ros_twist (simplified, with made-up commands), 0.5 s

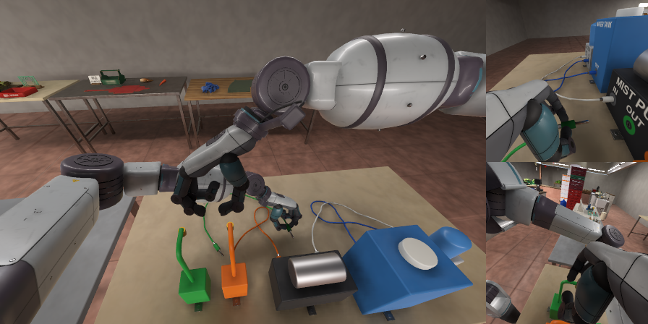R 319 25 1255, -38 4 -93, 9 100 0, 10, tips 24 37 134, 26 80 135, 9 55 93. L 463 -231 889, -45 -13 -88, -25 97 -1, 2, tips 25 -41 133, 27 -71 136, 9 -56 79. Base. Camera 127 -10 1547, 75 -9 -65, -11 -99 0

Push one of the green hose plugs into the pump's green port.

right_twist: {linear: {x: 0.000, y: 0.000, z: 0.000}, angular: {x: 0.00, y: 0.00, z: 0.00}}
right_gripper: {position: 0.010}
right_thumb: {thumb_x: 0.000, thumb_y: 0.000, thumb_z: 0.000}
right_index: {index_x: 0.000, index_y: 0.000, index_z: 0.000}
right_middle: {middle_x: 0.000, middle_y: 0.000, middle_z: 0.000}
left_twist: {linear: {x: -0.095, y: 0.000, z: -0.023}, angular: {x: 0.01, y: -0.02, z: -0.19}}
left_gripper: {position: 0.000}
left_thumb: {thumb_x: 0.000, thumb_y: 0.008, thumb_z: 0.004}
left_index: {index_x: 0.000, index_y: -0.008, index_z: 0.004}
left_middle: {middle_x: 0.000, middle_y: 0.000, middle_z: 0.000}
cmd_vel: {linear: {x: 0.000, y: 0.000}, angular: {z: 0.000}}
